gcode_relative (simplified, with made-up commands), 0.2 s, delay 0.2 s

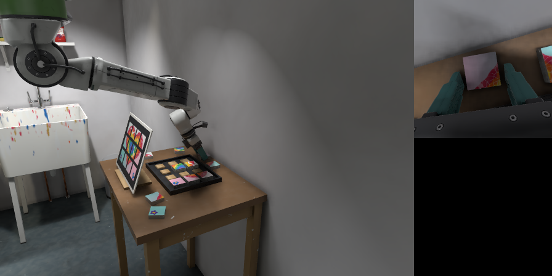R 983 -41 20, 42 -27 -87, -54 -84 0, 64. Base. Camera -35 -734 525, 79 52 -32, 55 -84 1

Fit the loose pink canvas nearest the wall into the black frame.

G91 G1 X0.2 Y0.0 Z0.5 A0.0 B0.0 C0.0 S42.4
